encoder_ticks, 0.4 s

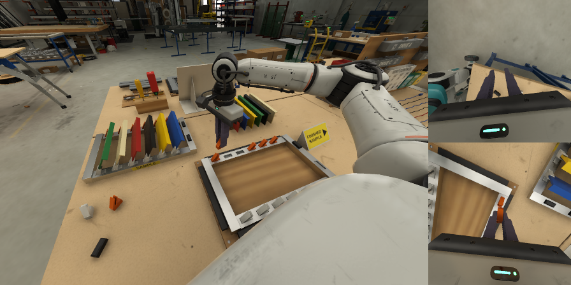R joints 96 59 -90 105 -86 94 -46, 450 -294 121, 1 0 -100, 100 4 1, 15. L joints 118 72 -106 113 102 -97 -36, 391 350 167, 0 0 -100, 97 22 0, 29. Torso joints 364. Base. Head -34 43. Camera 139 -47 488, 60 -41 -68, -57 -82 0
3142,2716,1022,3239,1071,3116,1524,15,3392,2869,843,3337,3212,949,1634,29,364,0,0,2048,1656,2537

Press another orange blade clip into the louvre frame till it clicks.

3094,2861,1012,3245,1033,3080,1550,0,3392,2869,843,3337,3211,948,1634,29,364,0,0,2048,1658,2537
